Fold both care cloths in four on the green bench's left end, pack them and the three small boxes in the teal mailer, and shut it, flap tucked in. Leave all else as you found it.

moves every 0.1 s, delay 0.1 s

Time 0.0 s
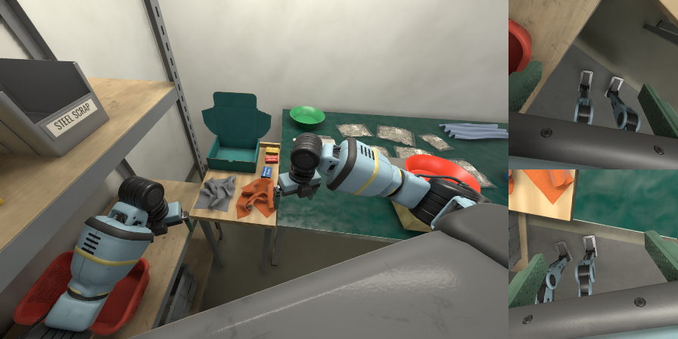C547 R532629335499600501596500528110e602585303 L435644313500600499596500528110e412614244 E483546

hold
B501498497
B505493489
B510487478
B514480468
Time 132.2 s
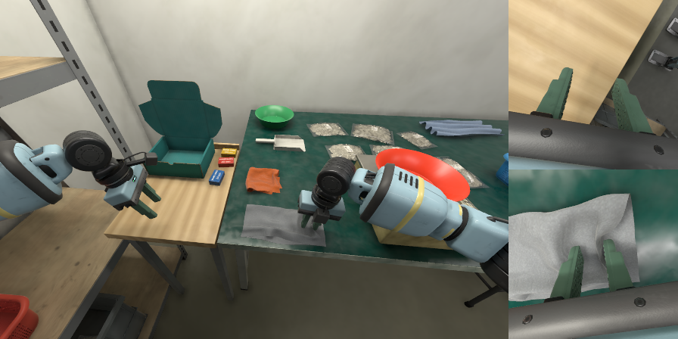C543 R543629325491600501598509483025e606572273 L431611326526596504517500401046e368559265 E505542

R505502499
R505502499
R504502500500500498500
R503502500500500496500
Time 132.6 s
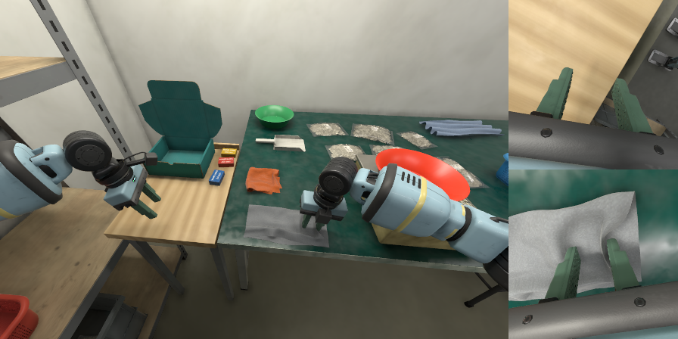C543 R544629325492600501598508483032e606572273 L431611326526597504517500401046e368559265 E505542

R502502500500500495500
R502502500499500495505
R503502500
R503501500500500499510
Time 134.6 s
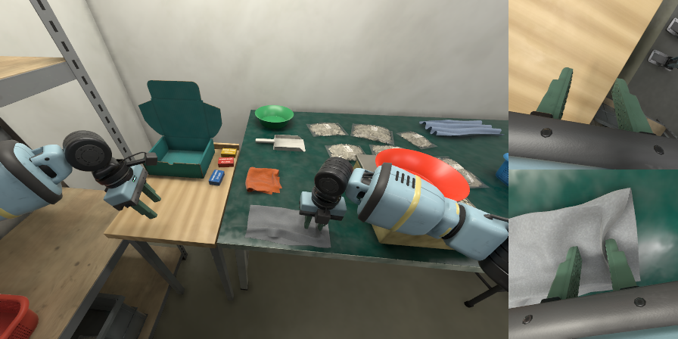C543 R545630325499600501598501482029e604572274 L431611326526597504517500401046e368559265 E505542

R498502500
hold
R499502500
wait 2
R499501500500499497500
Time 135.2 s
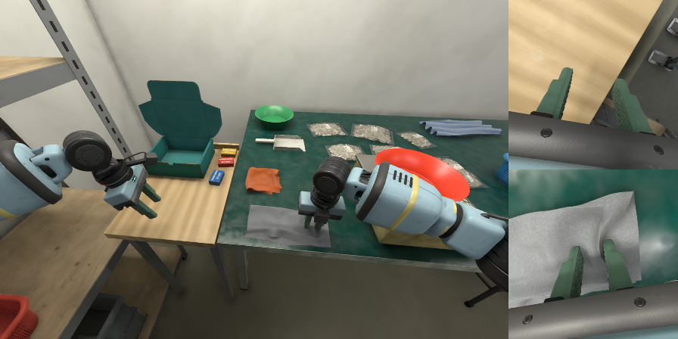C543 R545630325500600500598500482025e604572275 L430611326526597504517500401046e367559265 E505542

R500501500500499494504
R502501500499500495500
R505501499
R507501499500500499500
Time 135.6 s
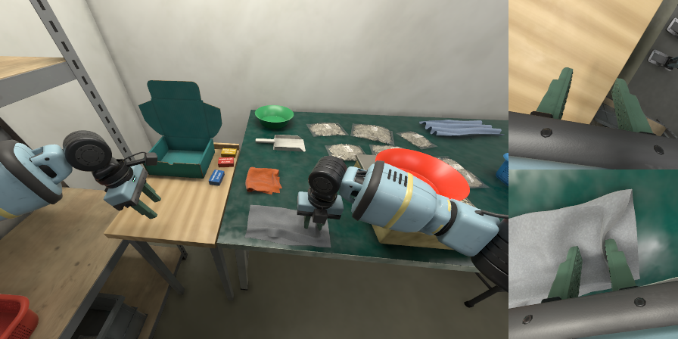C543 R545629325505600500598495482029e602571276 L431611326526597504517500401046e368559265 E505542

R508502499500500499503
R507502499
R507501499500500500500
R507500499500500501500
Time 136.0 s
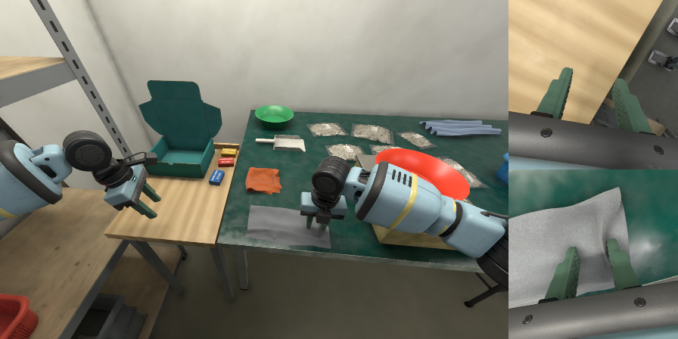C543 R548629325505600500598495482032e604571275 L431611326526596504517500401046e368559265 E505542

R506498499500500503500
R505496500500500504500
R504495500501500504503
R506498499501500504500
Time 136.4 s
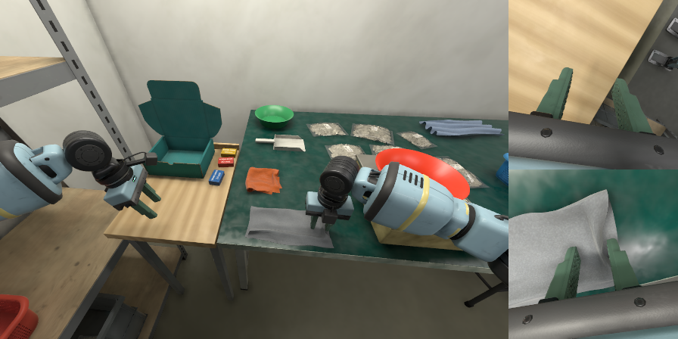C543 R550628324501600500598499482032e608571272 L430611326526597504517500401046e367559265 E505542

R507501498500500504500
R505504499
R502504500500500501500
R500504500e501498500
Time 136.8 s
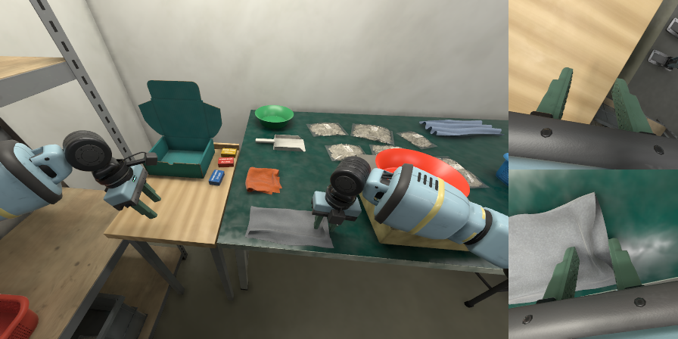C543 R553629324496600500598504482035e610571270 L430610326526597504517500401046e367559265 E505542

R500504500
R500503500500500500497
R500503500500500500496
hold
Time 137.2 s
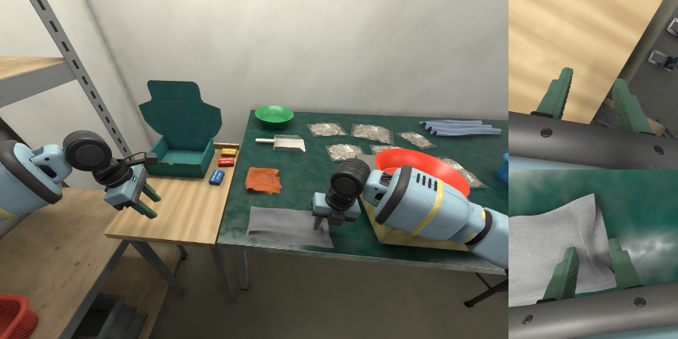C543 R553630324496600500598504482032e611571270 L430611326526597504517500401046e367559265 E505542

R499503500500500500503
hold
hold
hold
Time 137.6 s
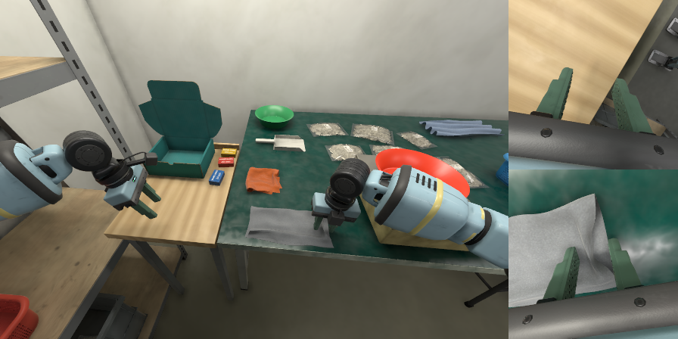C543 R553630324496600501598504482035e611571270 L431611326526597504517500401046e367559265 E505542

hold
R499503500500500501494
R498503501500500501490
R497503501500500501490
R496503501500500501490
R496503501
R495503501500499501490
R495503500500499501490
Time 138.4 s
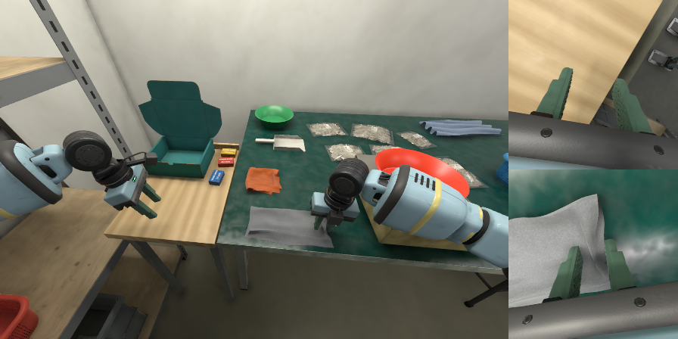C543 R552630324496600501598504482026e610571271 L430611326526597504517500401046e367559265 E505542

R495503500
hold
hold
hold
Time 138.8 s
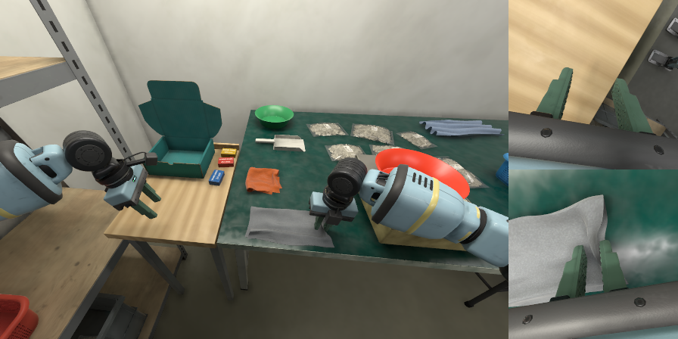C543 R551630324496600501598504482017e609571271 L430611326526597504517500401046e367559265 E505542

R497503500500500501497
R496503500500500502490
R496503500500500502495
R496503500500500501503
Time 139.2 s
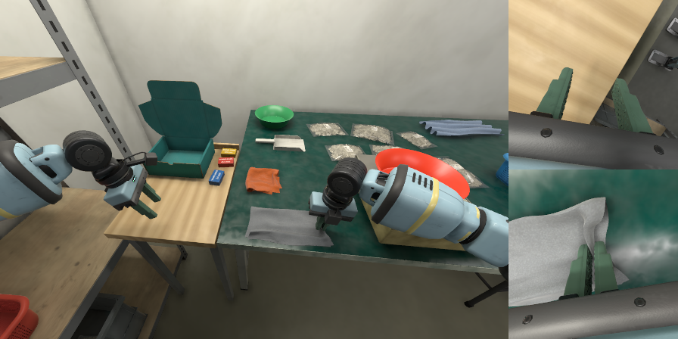C543 R550630325495600501598505482009e609571271 L430611326526597504517500401046e367559265 E505542

R497503499500500500497
R496503499
R496503500499500501500
R496503500
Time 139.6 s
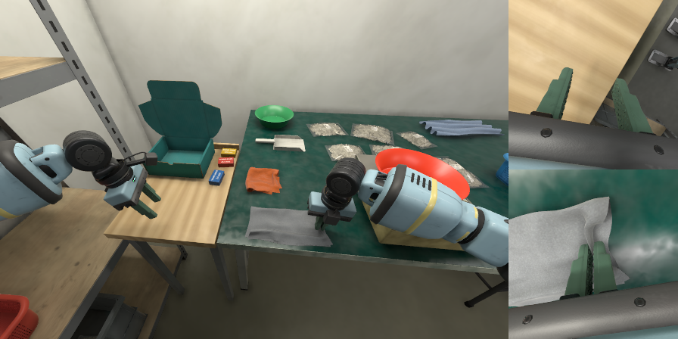C543 R550630325495600501598505482004e609571271 L430611326526597504517500401046e367559265 E505542

hold
hold
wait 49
R497499500500499502500
R497494500
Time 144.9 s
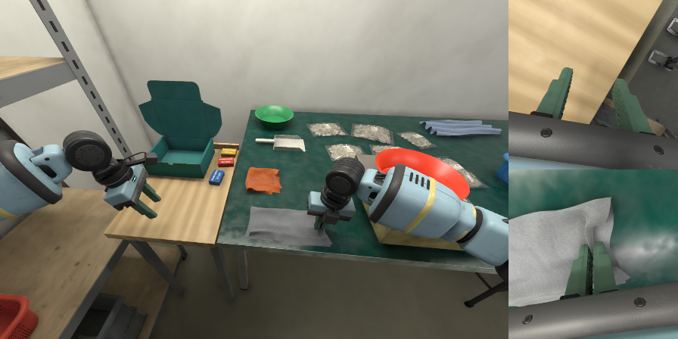C543 R549629325494600500598506483004e609571272 L430611326526597504517500401046e367559265 E505542

R498487501500499502495
R499481502501499502500
R498476502501499503500
R497473502500499504500
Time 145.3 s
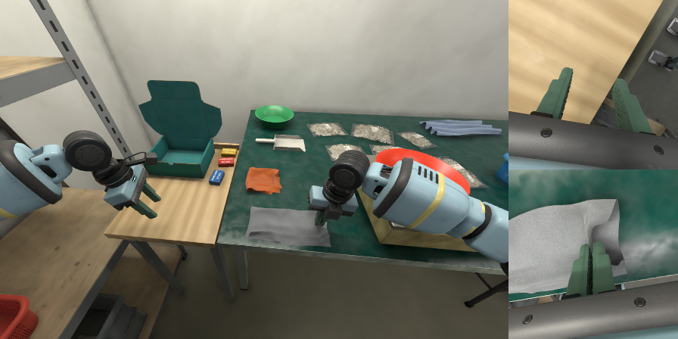C543 R548621325491600501598509484003e610569272 L430611326526597504517500401046e367559265 E505542

R496471502500499504500
R494471502500499505500
R492471503501499506500e501489503
R490471503501499506500e501487503
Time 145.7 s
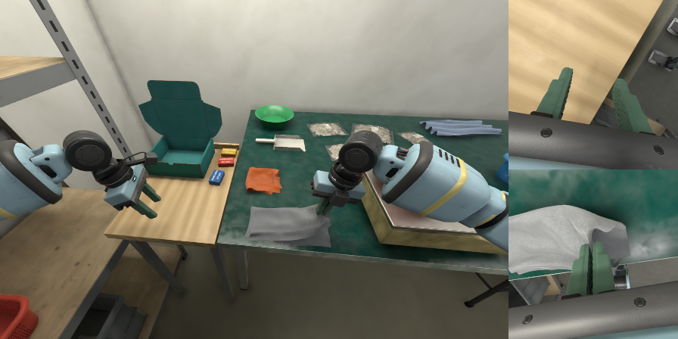C543 R546610326484599501598516485003e610566272 L430611326526597504517500401046e367559265 E505542

R489470503501499506500
R489471503500499506500
R490471503500498506500
R490471503501498506500
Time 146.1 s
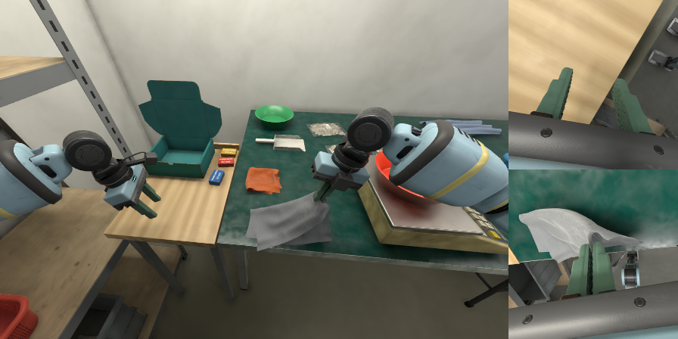C543 R541595327474597502596526488003e610560274 L430610326526597504517500401046e367559265 E505542

R490471503501499506500
R490472503501499506500
R489472503501499506500
R489473503501499505500
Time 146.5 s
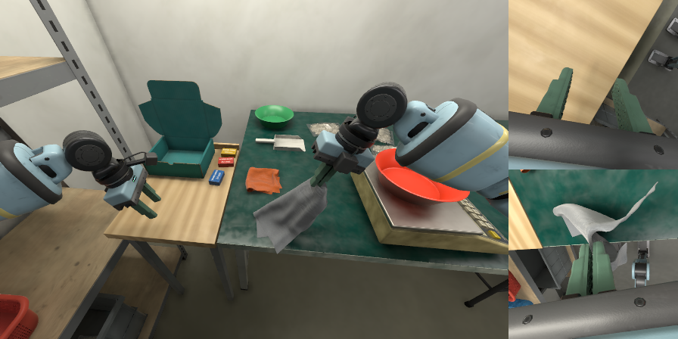C543 R537584329467594503594533490003e609557276 L430610326526597504517500401046e367559265 E505542

R491476503501499504500
R493480502500499504500
R494485501500499503500e498492502
R495490501501500502500
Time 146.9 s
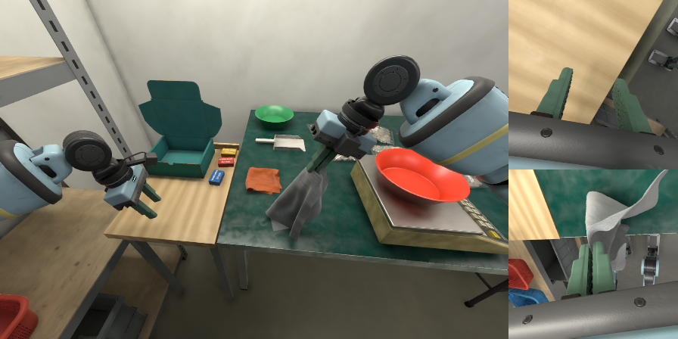C543 R533573329460592503591540492003e606553278 L430611326526597504517500401046e367559265 E505542

hold
R500499500500500501500
hold
hold
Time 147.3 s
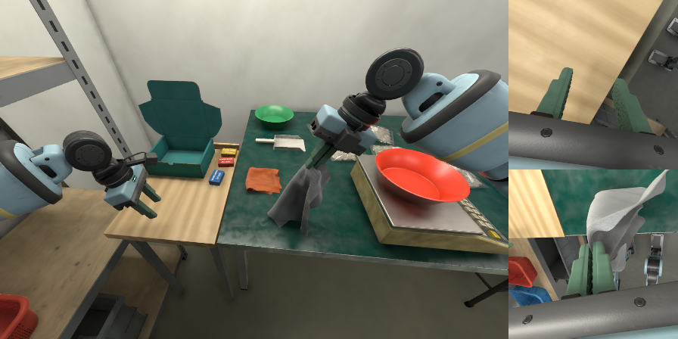C543 R533572330459591504591541492003e606552278 L430611326526597504517500401046e367559265 E505542

hold
hold
hold
hold
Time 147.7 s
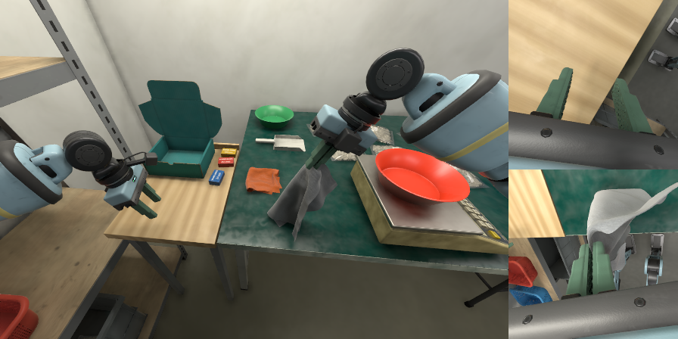C543 R533572330459591504591541492003e606552278 L430611326526597504517500401046e367559265 E505542

hold
hold
hold
hold
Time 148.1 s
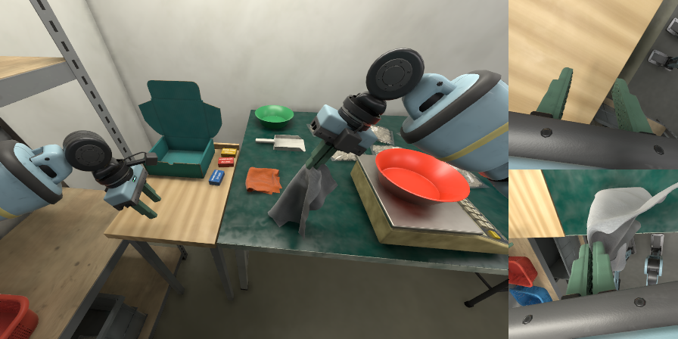C543 R533572330459591504591541492003e606552278 L430611326526597504517500401046e367559265 E505542

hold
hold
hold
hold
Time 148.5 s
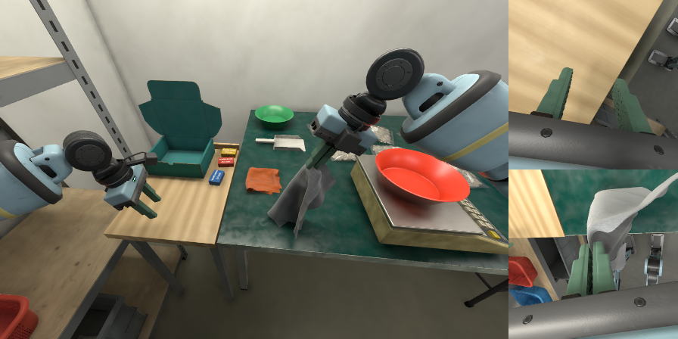C543 R533572330459591504591541492003e606552278 L430611326526597504517500401046e367559265 E505542

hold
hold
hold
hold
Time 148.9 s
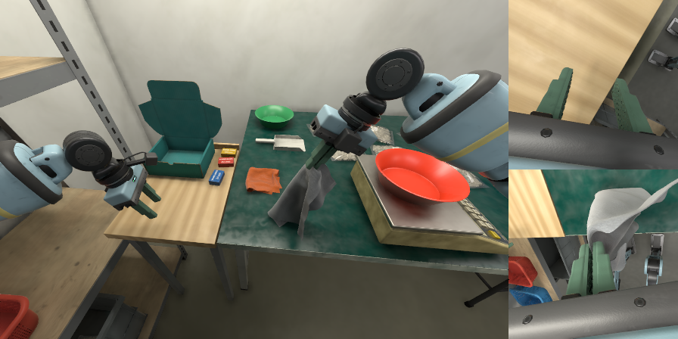C543 R533572330459591504591541492003e606552278 L430611326526597504517500401046e367559265 E505542

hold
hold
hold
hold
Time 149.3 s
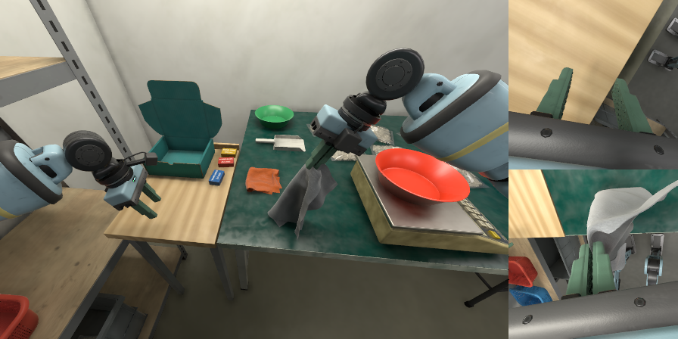C543 R533572330459591504591541492003e606552278 L430611326526597504517500401046e367559265 E505542

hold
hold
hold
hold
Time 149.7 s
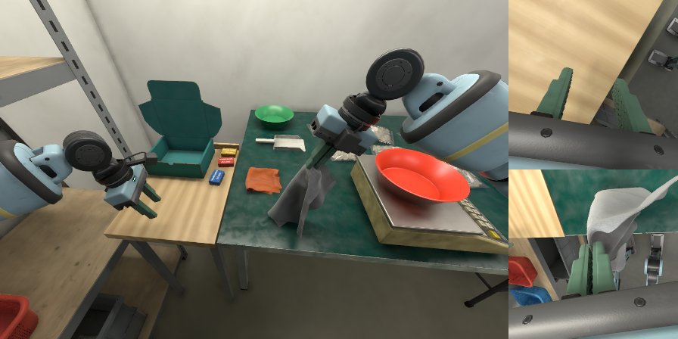C543 R533572330459591504591541492003e606552278 L430611326526597504517500401046e367559265 E505542

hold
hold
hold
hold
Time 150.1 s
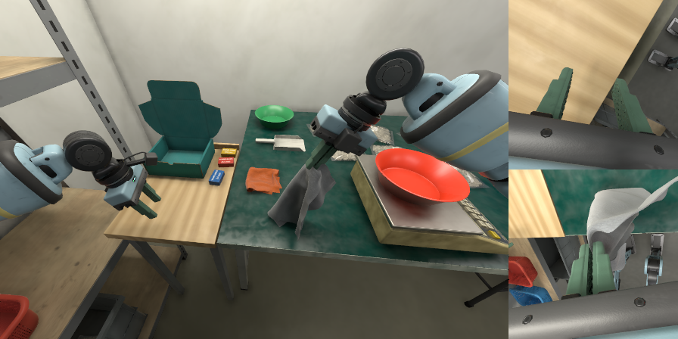C543 R533572330459591504591541492003e606552278 L430611326526597504517500401046e367559265 E505542

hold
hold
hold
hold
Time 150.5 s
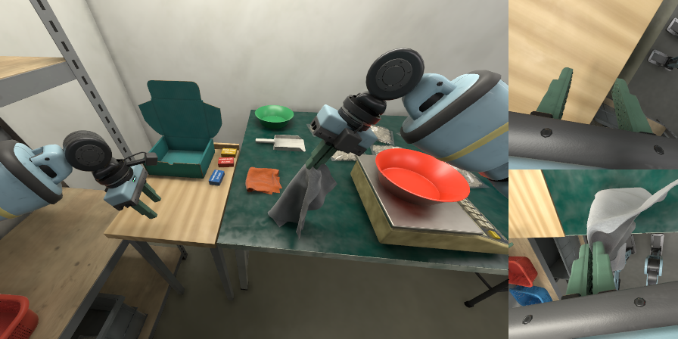C543 R533572330459591504591541492003e606552278 L430611326526597504517500401046e367559265 E505542

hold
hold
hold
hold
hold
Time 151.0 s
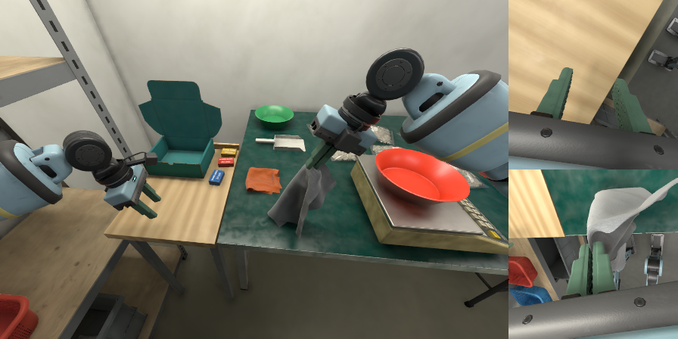C543 R533572330459591504591541492003e606552278 L430611326526597504517500401046e367559265 E505542

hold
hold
R500498500501498500500 L502499500
R501496500502497500500 L504497501500501499500
R502494500502495500500 L506495501501502499500
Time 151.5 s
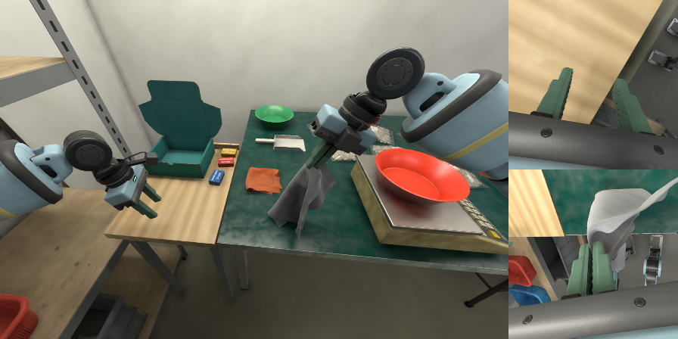C543 R533572330459591504591541494003e606552278 L431610326526596504517500401046e368559265 E505542

R502493500502494500500 L507494501501502499500
R502492500503492500500 L509493501500503498500
R502490500505490500500 L511492502500504497500
R503490500505489500500 L513491502500504497500
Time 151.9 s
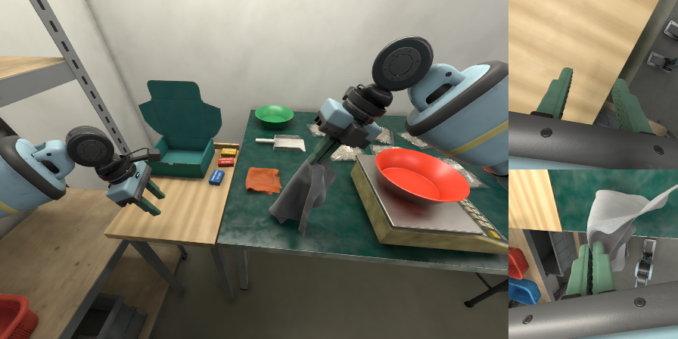C543 R534568330459591504591541505003e606551278 L435607327529596503512500401046e369559266 E505542

R504490500505488500500 L514490502500504497500
R503492500506486501500 L514490502500505497500
R503494500507485501500 L515490503501505496500
R503496500508484500500 L515490503500505496500
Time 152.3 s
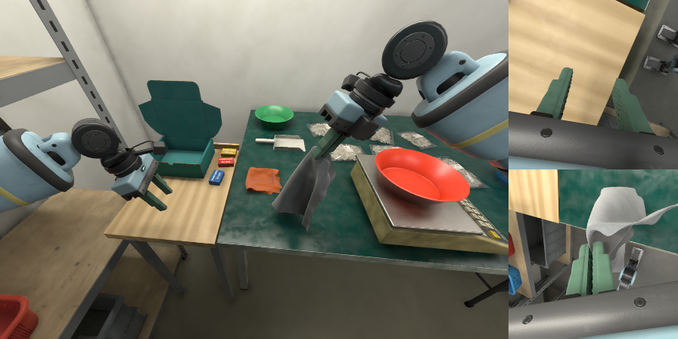C543 R535564330457590504587540530003e606550278 L442603328535594502504500400046e372559270 E505542

R503497499508484500500 L514490503500504497500
R503498499508484500500 L514491503500504498500
R503498500508483500500 L514491502500504498500
R502498500508483500500 L514491502500504498500
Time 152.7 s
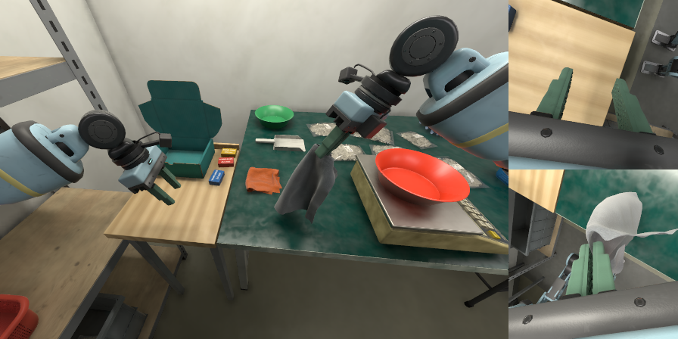C543 R537563329457590504576534556003e607550277 L448598329538592499498500400046e375559274 E505542

R502498500508484500500 L512492503500504498500
R502498500508484500500e502498499 L512493503500504497500
R502498500508483500500 L512493503500504497500
R502498500508483500500 L512493503500504498500e507496508
